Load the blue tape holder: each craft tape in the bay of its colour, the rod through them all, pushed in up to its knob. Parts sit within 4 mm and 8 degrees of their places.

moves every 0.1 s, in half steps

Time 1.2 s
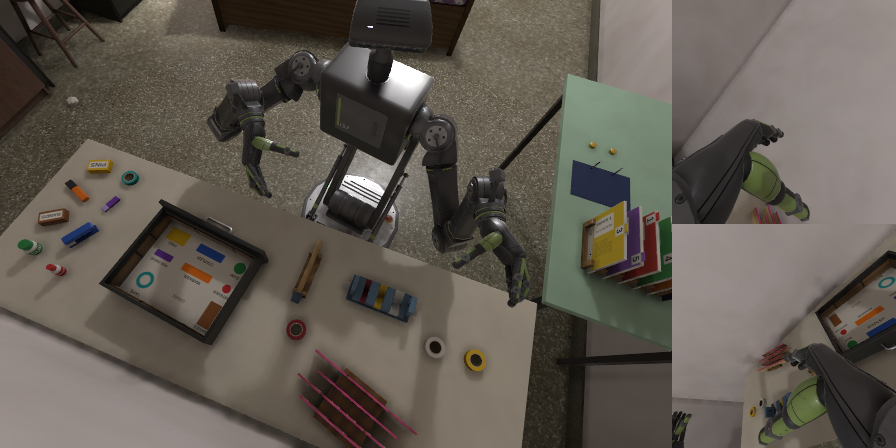C566 R475670359581515444443539428096t515488623i521606624m504606625r487607622l472604602e421717435 L581655290436510424427523564096t515512623i521394624m504394625r487393622l472396602e600733346

R499498503 L499498503
Lm500502500
Li498500500m500519499r500511501l500502501
Li496500500m500544485r500542494l502524507
R501498502 Li495500500m502555462r502563467l506554496
Lm502540457r503550448l507561468
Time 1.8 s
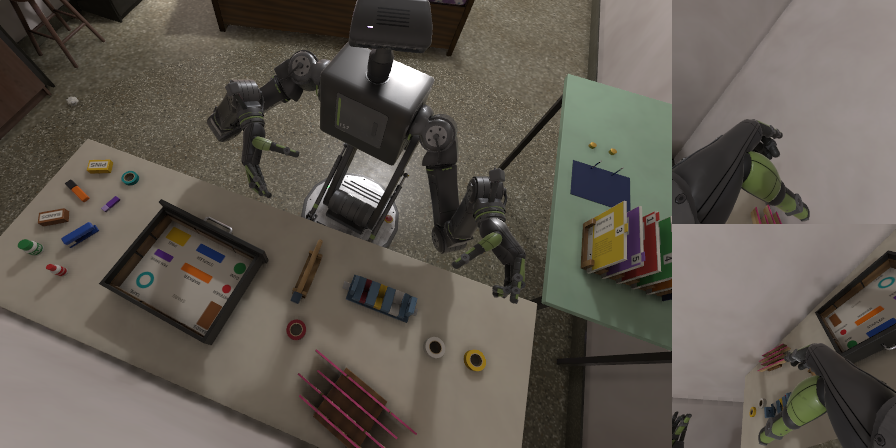C566 R475670359581515444443539428096t515488623i521606624m504606625r487607622l472604602e421717435 L581655290436510424427523564080t515512623i517394624m504440609r488438613l474424609e600733346

Li498500500m502517469l505538455
Ll501511465
Lm500501494l500500486
Lt500499500i500501500m500500496r500499495l500499494
L506508499502498499500t500488501i500511501
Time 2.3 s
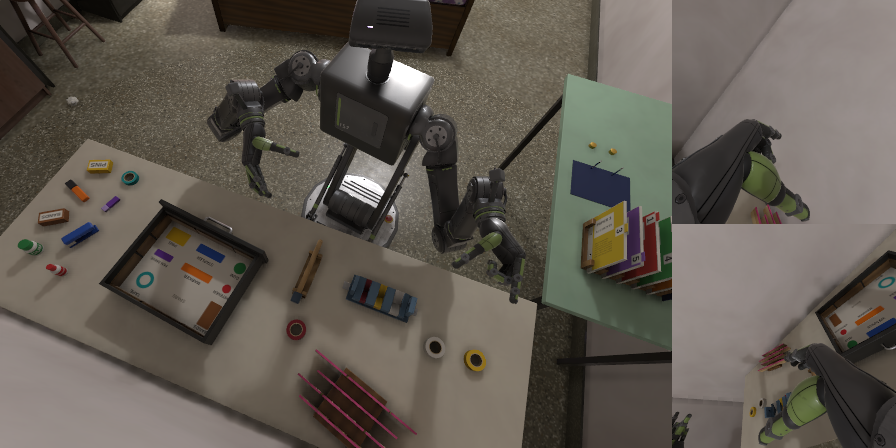C566 R475670359581515444443539428096t515488623i521606624m504606625r487607622l472604602e421717435 L581655290436510424427523564071t515512623i515395624m506457576r490460569l478462562e600733346

L514526493507496496500t500486501i500513501r500500497
L521548485512494494500t500491502i500509502m500500499r500500499l500499499
L529566478516492492500t501477501i501523501m500500497r500500497l501499498
L535578476521490492500t500492500i500508500m500500499r500500499l500500499
L537584475522490491500t501480498i501519498m500500498r500500498l500500498
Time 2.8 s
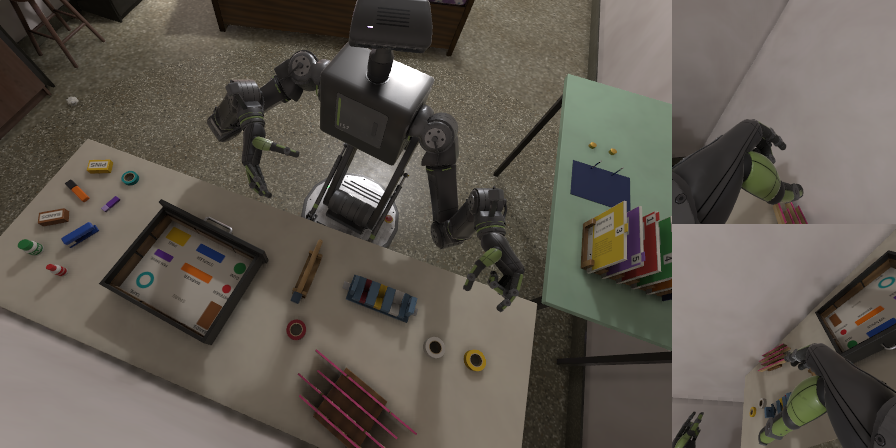C566 R475670359581515444443539428096t515488623i521606624m504606625r487607622l472604602e421717435 L587671285442523422424519562034t516487626i516421626m506456573r490460565l479461559e602739353

L536586473522490491500t499509499i499489499m500500502r500500501l500500501e516528541
L536588470523490493500e517524538
L539586471525490492500e515518533
L537586472524490490500r500500501e511514530
L536586470522490491500e510512529
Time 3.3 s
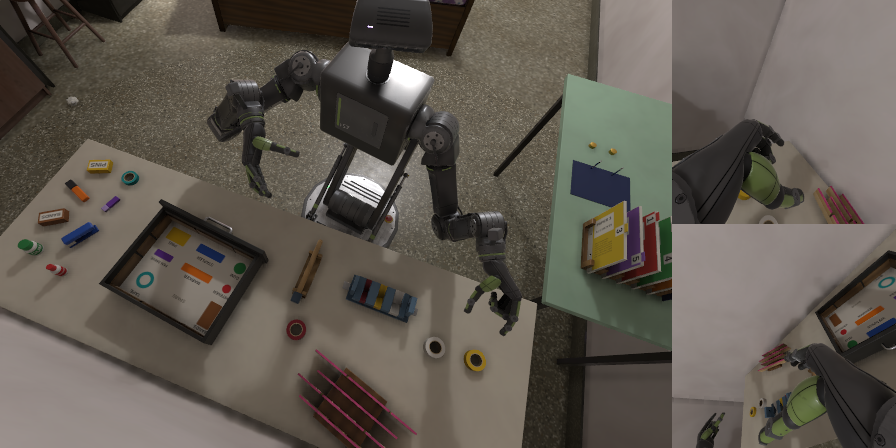C566 R475670359581515444443539428096t515488623i521606624m504606625r487607622l472604602e421717435 L598696277452545425420512559048t515496625i515410625m506456575r490460566l479461559e606746363

L536588470523492493500e509510522
L536586470523492493500e510506515
L536586470525492492500e510504511
L536586470525492492500e510500506
L536586470523492493500e508498503
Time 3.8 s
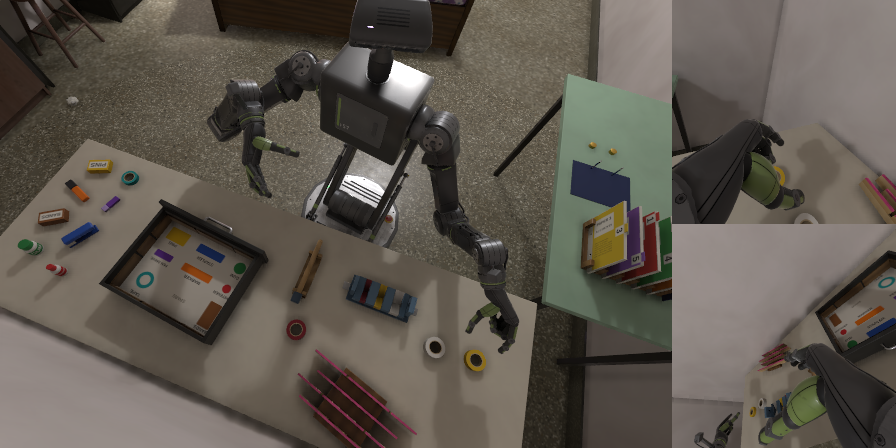C566 R475670359581515444443539428096t515488623i521606624m504606625r487607622l472604602e421717435 L609722268461565434417505555048t515496625i515410625m506456575r490460566l479461560e609747367

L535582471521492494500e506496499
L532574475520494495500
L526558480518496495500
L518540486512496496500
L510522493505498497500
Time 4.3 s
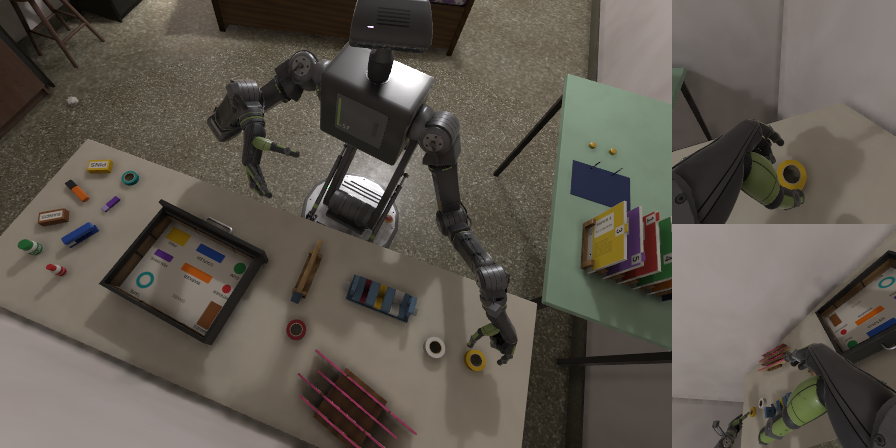C566 R475670359581515444443539428096t515488623i521606624m504606625r487607622l472604602e421717435 L617741262468577445414501551048t515496625i515410625m506456575r490460566l479461560e610746366

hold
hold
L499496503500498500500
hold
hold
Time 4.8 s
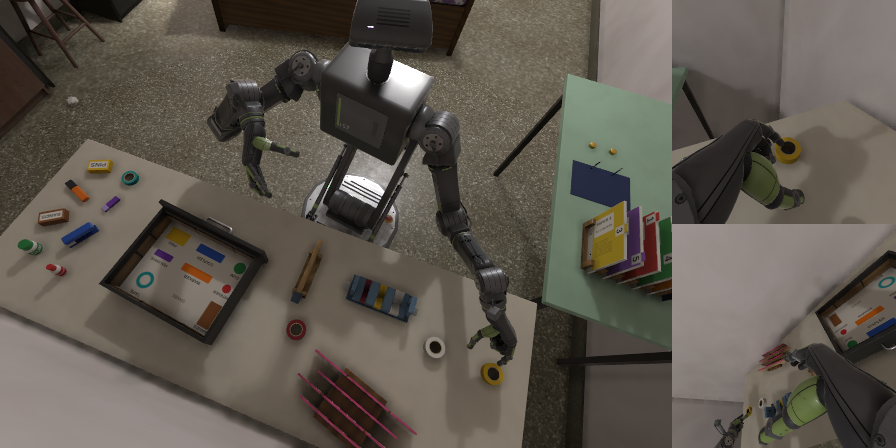C566 R475670359581515444443539428096t515488623i521606624m504606625r487607622l472604602e421717435 L617742262468577445414500550048t515496625i515410625m506456575r490460566l479461560e610746366

L514494493
L530490485
L544492476
L547498474
L541504479
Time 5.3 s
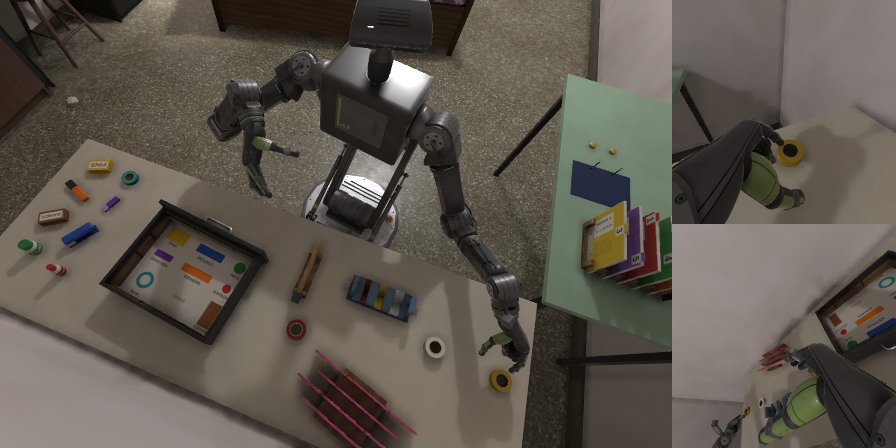C566 R475670359581515444443539428096t515488623i521606624m504606625r487607622l472604602e421717435 L626742257468578445414500551048t515496625i515410625m506456575r490460566l479461560e613742362

L527506486
L512502494
hold
L499496503
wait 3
L499496503
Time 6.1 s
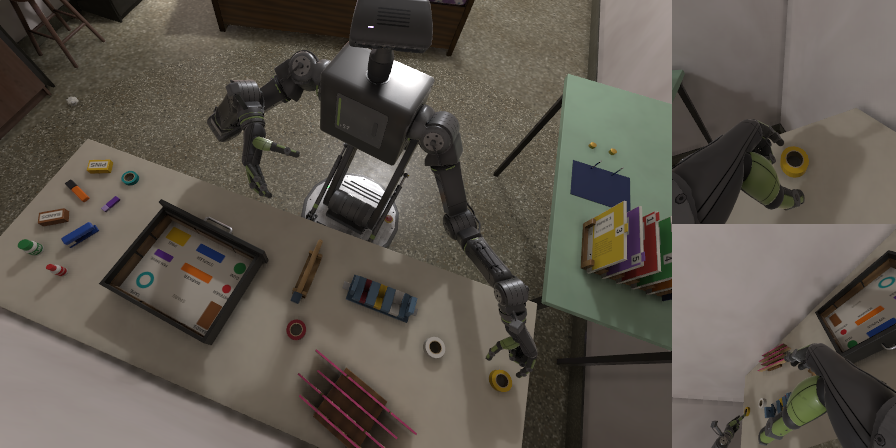C566 R475670359581515444443539428096t515488623i521606624m504606625r487607622l472604602e421717435 L630743254468577445414500550048t515496625i515410625m506456575r490460566l479461560e614741361

L497494504
hold
hold
hold
L512494492
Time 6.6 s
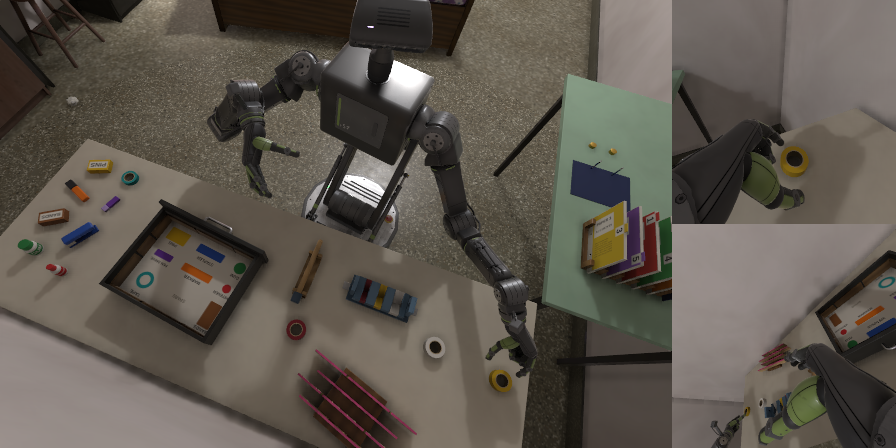C566 R475670359581515444443539428096t515488623i521606624m504606625r487607622l472604602e421717435 L630743254468578445414500550048t515496625i515410625m506456575r490460566l479461560e614741361

L523492484
L525494483
L520500486
L512500492
hold
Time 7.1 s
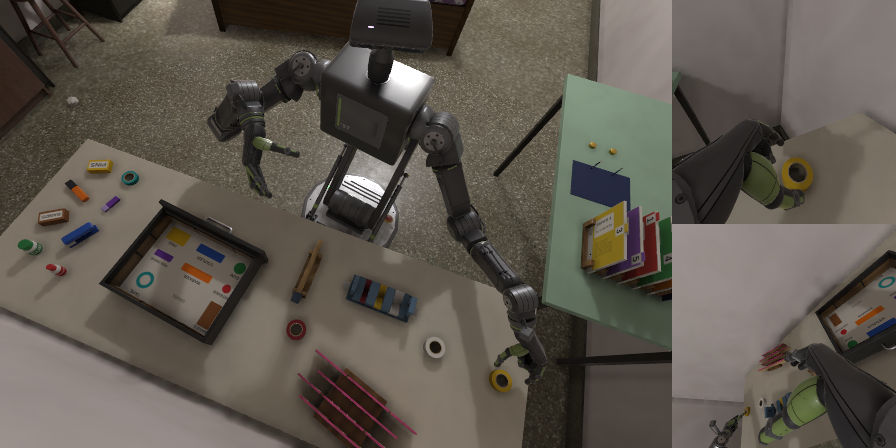C566 R475670359581515444443539428096t515488623i521606624m504606625r487607622l472604602e421717435 L635743250468578445414500551048t515496625i515410625m506456575r490460566l479461560e616737358

L499496503500500500500
L499496503
L498500501
L496514496
L490530489e496504500
L488536486
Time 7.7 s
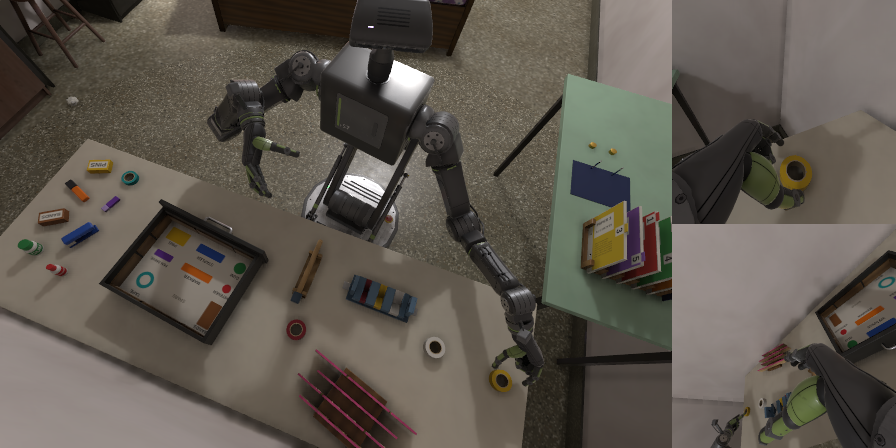C566 R475670359581515444443539428096t515488623i521606624m504606625r487607622l472604602e421717435 L634747249468578446414500551048t515496625i515410625m506456575r490460566l479461560e615738358

L491534487t500496500i500505500
L492528488
L491522491t500496500i500505500
L494512496t500496500i500505500
Li500505500
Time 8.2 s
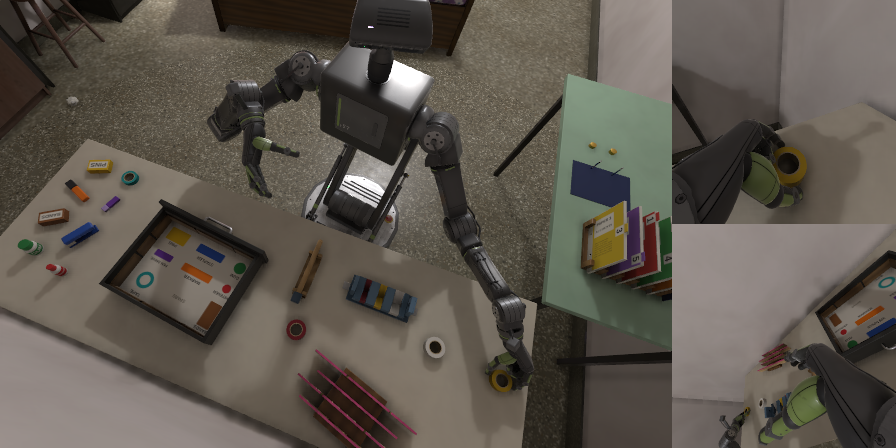C566 R475670359581515444443539428096t515488623i521606624m504606625r487607622l472604602e421717435 L632755246468578446414500551041t515492625i515416625m506456575r490460566l479461560e613739357

Lt500497500i500505500
Lt500497500i500505500
Lt500501500i500501500
Lt500495500i500506500m500500499r500500499
Lt501488499i501512499m500500497r500500497l500500497
Lt501482498i501517497l501500497
L501494502m500500497r500500497
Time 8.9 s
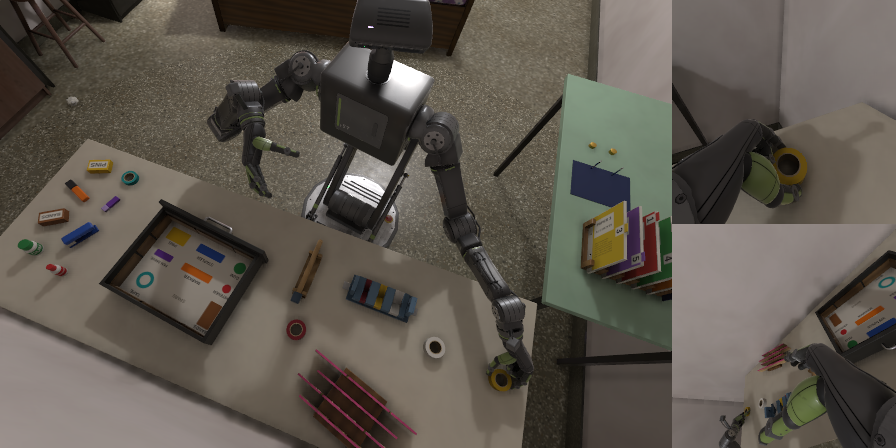C566 R475670359581515444443539428096t515488623i521606624m504606625r487607622l472604602e421717435 L632755246468578446414500551035t515489624i515421626m506456572r490460564l479461557e613739357

L501478502t501481498i502518497m500500497r500500497l501499498
L497460504499502498500m500500497l500500498
L489452505501506493500m500500497r500500497l500500498
L480456505504510487500m500500497r500500497l500500498
L471462508505516479500
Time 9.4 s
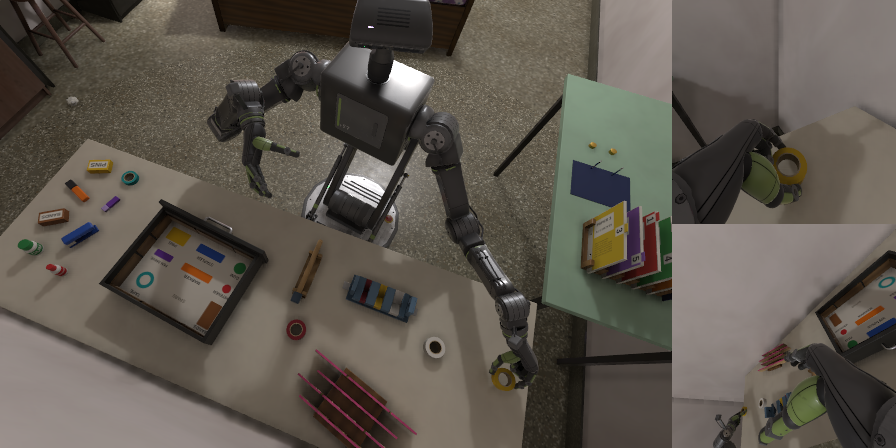C566 R475670359581515444443539428096t515488623i521606624m504606625r487607622l472604602e421717435 L630746246470580448416504554035t515489625i515422625m506456568r490460560l479460554e614737356

L462468510505522475500m500500497r500499497l500499498
L458472510504524473500
L456472511503522471500m500500497l500499498
L454472515503522470500m500499498r499499499
L454472515503522470500
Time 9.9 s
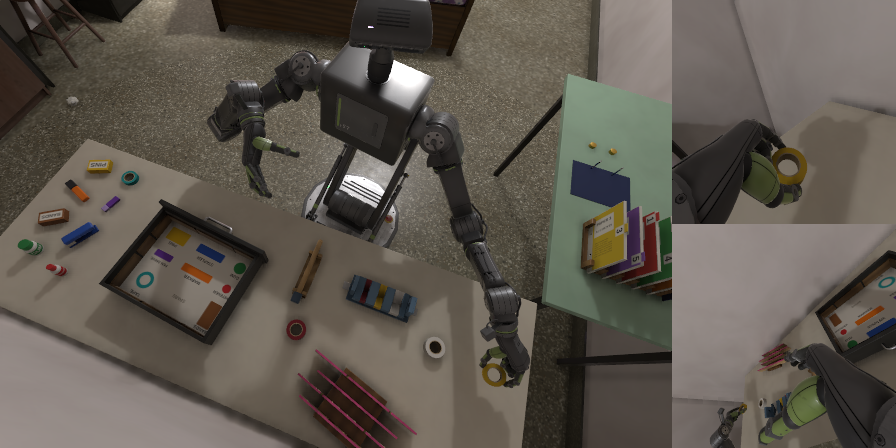C566 R475671359581515444443539428096t515488623i521606624m504606625r487607622l472604602e421717435 L620740249481588456430520569035t515489625i515422625m506456564r491459557l478459552e617736357

L451472514501522470500
L449474515501524470500r500498499l500499500e517490503
L447474516498524470500
L447472516498522470500
L446472516499522471500
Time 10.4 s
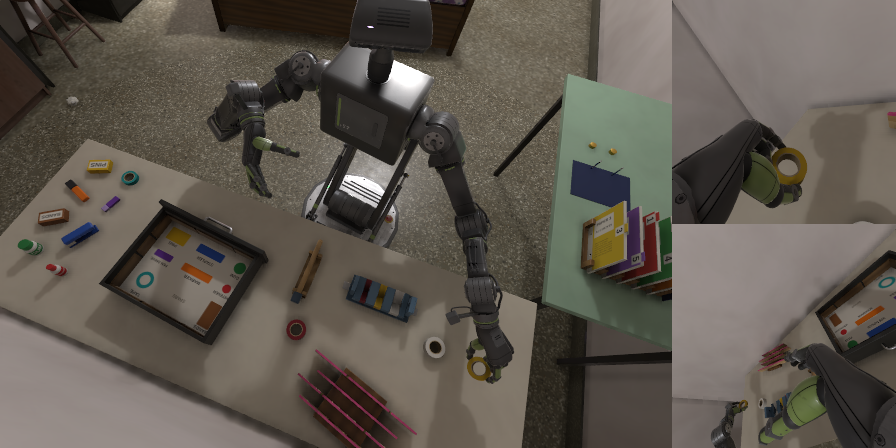C566 R475670359581515444443539428096t515488623i521606624m504606625r487607622l472604602e421717435 L606733253500591458458538582035t515489625i515422625m506455563r490457556l478458551e620734357

L444474517499522471500
L439478517501524470500
L437478518501524470500
L437480518503524471500
L437482518503524471500
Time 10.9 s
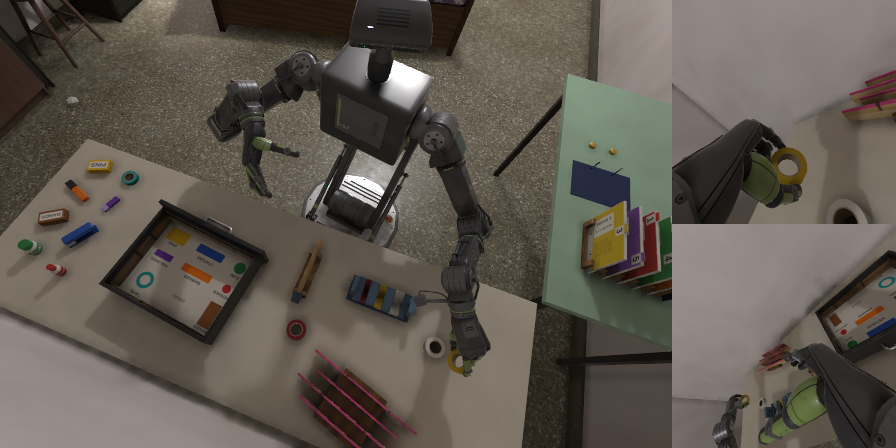C566 R475670359581515444443539428096t515488623i521606624m504606625r487607622l472604602e421717435 L590727257516589457489545589035t515489625i515422625m506455563r490457556l478458551e621730354

L437486518505524470500
L439488517508522471500
L441490516509522473500
L444494517509524473500
L446498518508524471500
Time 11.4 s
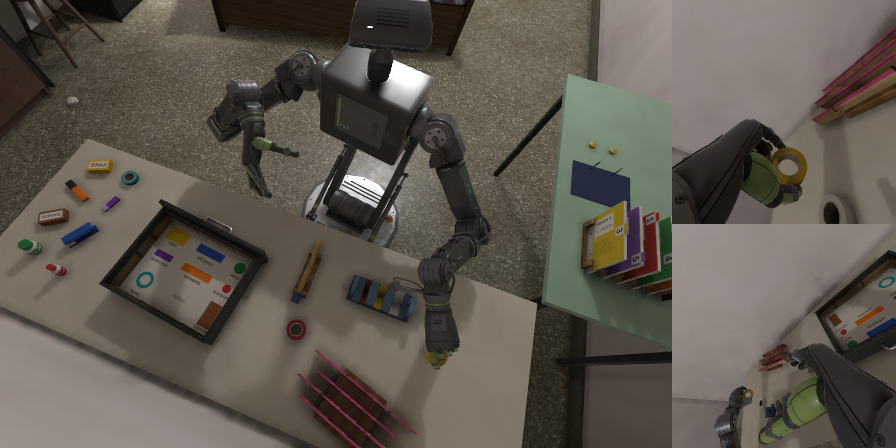C566 R475671359581515444443539428096t515488623i521606624m504606625r487607622l472604602e421717435 L574725261531585458520538590035t515489625i515422625m506455563r490457556l478458551e617727348

L447498516508522471500
L449498515508522471500
L452500515508522471500
L454502515508522471500
L455502514506522472500
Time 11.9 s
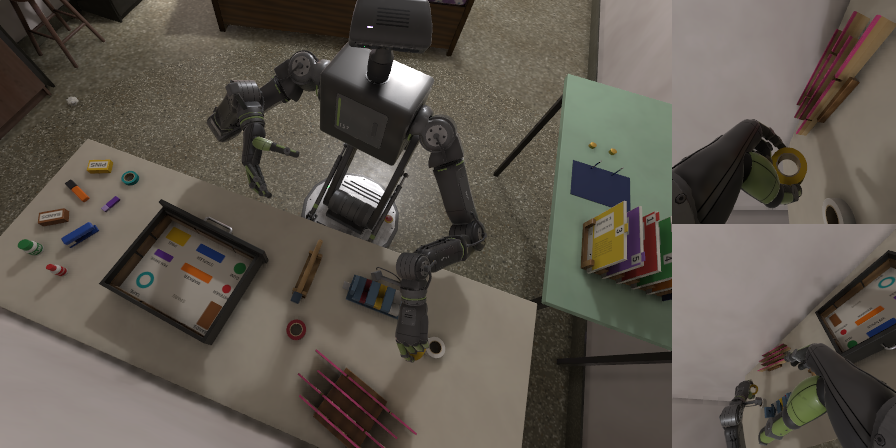C566 R475671359581515444443539428096t515488623i521606624m504606625r487607622l472604602e421717435 L561725265544578456548521585035t515489625i515422625m506455563r490457556l478458551e610724343

L455504514503524471500
L458504515503524471500
L463504515503520474500
L468504512502518477500t502481497
L476502510502516481500
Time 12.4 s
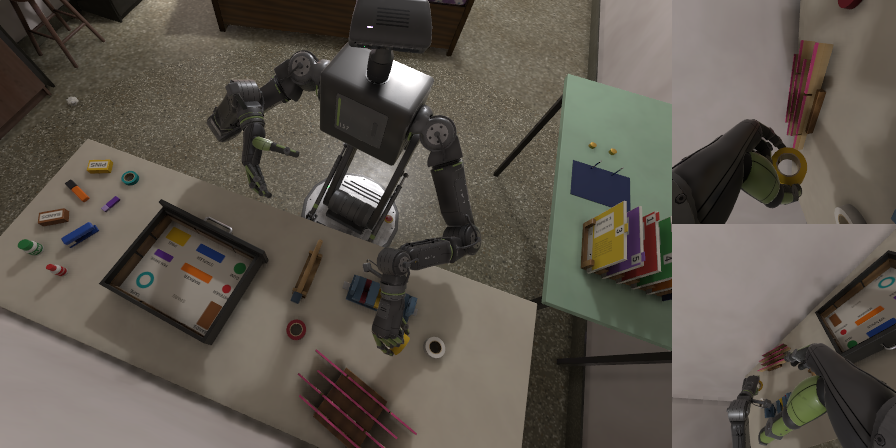C566 R475670359581515444443539428096t515488623i521606624m504606625r487607622l472604602e421717435 L551727268553566448567504574035t515489624i515422625m506455563r490457556l478458551e605723340

L483500506501510488500
L491500505500504496500
L497498504499502498500
hold
hold
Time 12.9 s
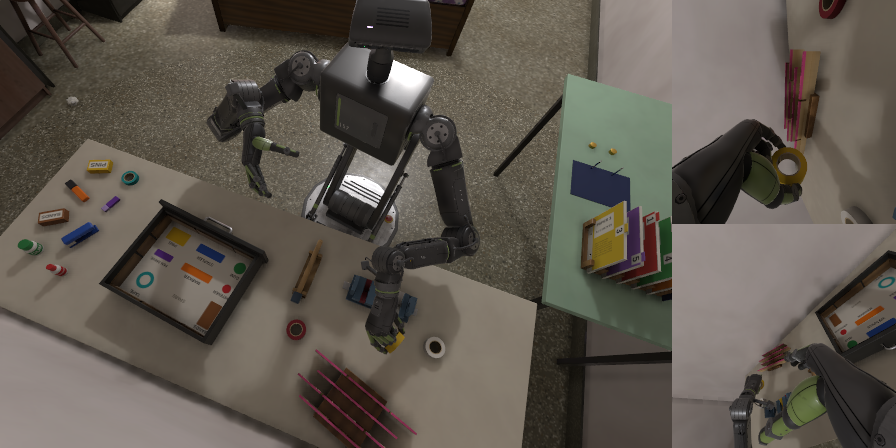C566 R475670359581515444443539428096t515488623i521606624m504606625r487607622l472604602e421717435 L548727269555563445571500570035t515488624i515421625m506455563r490457556l478458551e604722339

hold
hold
L503498501
hold
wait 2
B500497502
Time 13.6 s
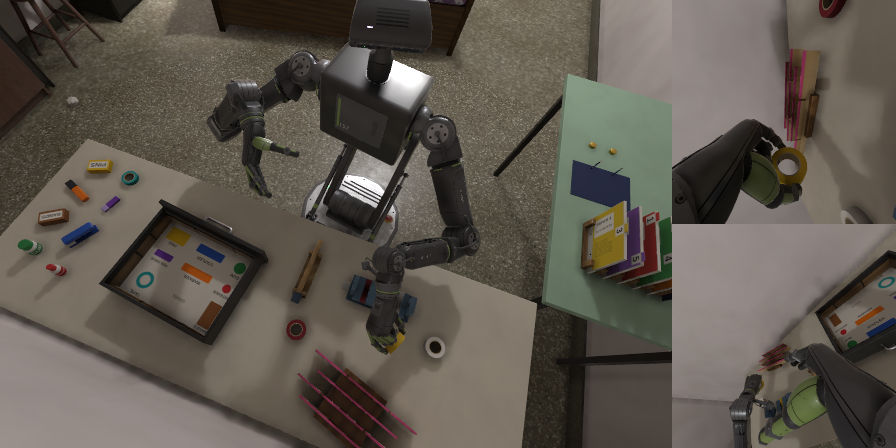C566 R475670359581515444443539428096t515488623i521606624m504606625r487607622l472604602e421717435 L549727269554563445571500570035t515488624i515421625m506455563r490457556l478458551e604722339

B501490509
L499496503 B503478518
B504467527
B506457535
B507449541
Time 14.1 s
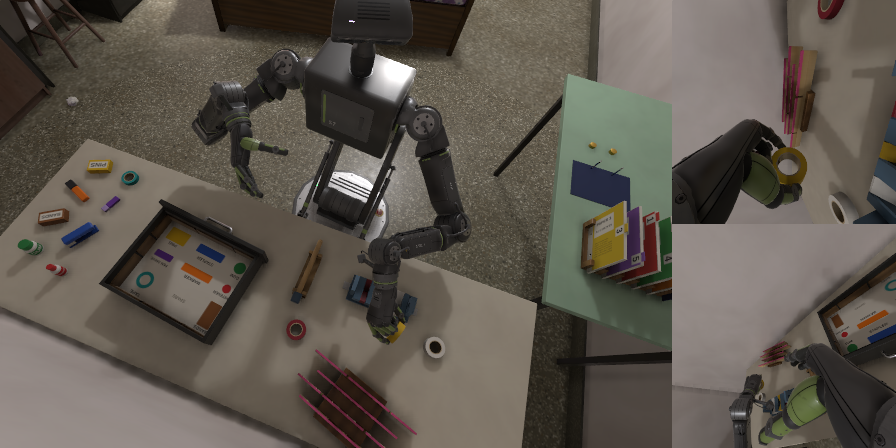C566 R468670359586515451450539423096t515488623i521606624m504606625r487607622l472604602e409717431 L550727276559563450564500577035t515488624i515421625m506455563r490457556l478458551e599722350

B508443546
B509439550
B510438552
B509438551
B509440549
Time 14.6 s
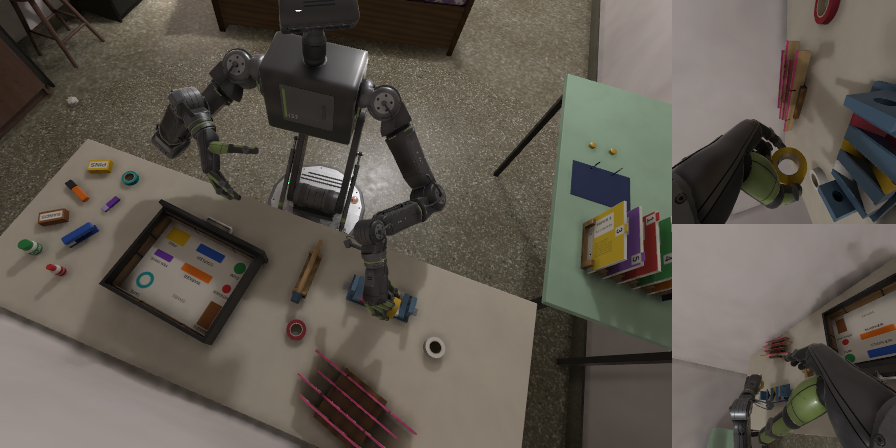C566 R452671358594515469465539415096t515488623i521606624m504606625r487607622l472604602e381717417 L549727292568563462549500587035t515488624i515421625m506455563r490457556l478458551e584722374

B508445545
B507452540
B505460533
B504470525
B502481516
